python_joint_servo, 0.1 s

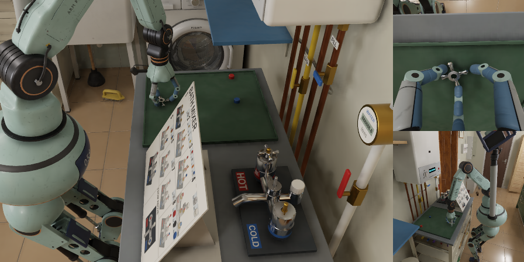R joints -41 35 120 -16 21 -4, 288 280 26, -1 -1 -100, 51 86 -1, 51, tips 0 -33 147, 29 17 146, -29 17 147. Torso joints 269. Base. Camera 349 -807 827, 4 75 -66, 100 -6 0
arm.servo_j([-0.719, 0.609, 2.088, -0.278, 0.361, -0.065])
arm.gripper.move(0.051)
arm.move_thumb(0.000, -0.033, 0.147)
arm.move_index(0.029, 0.017, 0.146)
arm.move_middle(-0.029, 0.017, 0.147)
torso.move(0.269)
base.move(0.000, 0.000, 0.000)

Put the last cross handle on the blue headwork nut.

arm.servo_j([-0.718, 0.613, 2.088, -0.282, 0.356, -0.062])
arm.gripper.move(0.041)
arm.move_thumb(0.000, -0.028, 0.147)
arm.move_index(0.025, 0.015, 0.146)
arm.move_middle(-0.024, 0.014, 0.147)
